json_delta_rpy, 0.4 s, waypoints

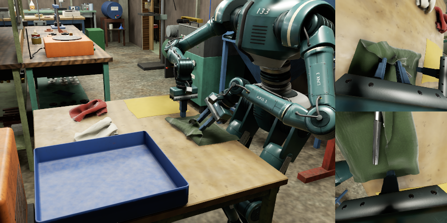R 326 -127 24, 0 0 -100, 100 1 0, 0. L 331 38 45, 48 -40 -78, -3 -90 44, 26. Base. Camera 873 958 518, -37 -85 -37, -92 40 2

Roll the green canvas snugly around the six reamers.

{"left": {"position": {"x": -1.6, "y": 6.1, "z": 14.5}, "rotation": {"roll": 2.6, "pitch": 1.3, "yaw": -3.5}}, "base": {"forward": -0.2, "left": 0.1, "turn_left": 0.0}}
